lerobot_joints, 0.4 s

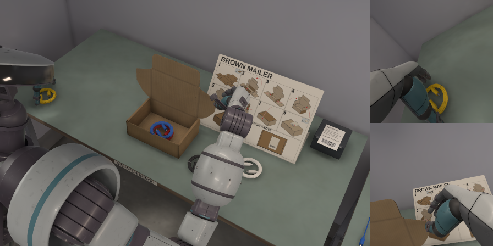R joints 40 17 0 110 37 -66 38, 787 -185 1028, 32 66 -68, 95 -26 18, 25, tips 22 35 153, 30 80 154, 6 81 154. L joints 13 54 5 107 35 -66 33, 604 561 837, -1 0 -100, -94 -33 1, 117, tips 21 11 152, 30 -127 154, 6 -127 155. Torso joints 502. Base. Camera -244 -621 2053, 60 34 -72, 53 -85 3
{"right_j1.pos": 40.0, "right_j2.pos": 17.2, "right_j3.pos": -0.4, "right_j4.pos": 109.7, "right_j5.pos": 37.3, "right_j6.pos": -66.0, "right_j7.pos": 37.8, "right_grip.pos": 21, "right_thumb_x.pos": 21.6, "right_thumb_y.pos": 35.4, "right_thumb_z.pos": 153.1, "right_index_x.pos": 30.1, "right_index_y.pos": 80.5, "right_index_z.pos": 154.4, "right_middle_x.pos": 5.9, "right_middle_y.pos": 80.7, "right_middle_z.pos": 154.3, "left_j1.pos": 12.7, "left_j2.pos": 53.6, "left_j3.pos": 5.0, "left_j4.pos": 107.4, "left_j5.pos": 34.9, "left_j6.pos": -65.6, "left_j7.pos": 33.3, "left_grip.pos": 99, "left_thumb_x.pos": 21.1, "left_thumb_y.pos": 10.7, "left_thumb_z.pos": 152.5, "left_index_x.pos": 29.5, "left_index_y.pos": -127.2, "left_index_z.pos": 154.3, "left_middle_x.pos": 5.8, "left_middle_y.pos": -127.1, "left_middle_z.pos": 154.7, "t1.pos": 502.0, "forward.pos": 0.0, "left.pos": 0.0, "turn_left.pos": 0.0}

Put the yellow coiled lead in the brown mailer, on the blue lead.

{"right_j1.pos": 40.1, "right_j2.pos": 17.2, "right_j3.pos": -0.4, "right_j4.pos": 109.7, "right_j5.pos": 37.2, "right_j6.pos": -66.0, "right_j7.pos": 37.8, "right_grip.pos": 21, "right_thumb_x.pos": 21.3, "right_thumb_y.pos": 35.2, "right_thumb_z.pos": 153.1, "right_index_x.pos": 30.1, "right_index_y.pos": 81.1, "right_index_z.pos": 154.7, "right_middle_x.pos": 5.9, "right_middle_y.pos": 80.8, "right_middle_z.pos": 154.2, "left_j1.pos": 12.4, "left_j2.pos": 52.5, "left_j3.pos": 4.1, "left_j4.pos": 106.1, "left_j5.pos": 33.5, "left_j6.pos": -63.8, "left_j7.pos": 33.0, "left_grip.pos": 98, "left_thumb_x.pos": 21.1, "left_thumb_y.pos": 10.7, "left_thumb_z.pos": 152.4, "left_index_x.pos": 29.5, "left_index_y.pos": -127.3, "left_index_z.pos": 154.8, "left_middle_x.pos": 5.9, "left_middle_y.pos": -127.4, "left_middle_z.pos": 154.7, "t1.pos": 502.0, "forward.pos": -0.1, "left.pos": 0.0, "turn_left.pos": 0.0}
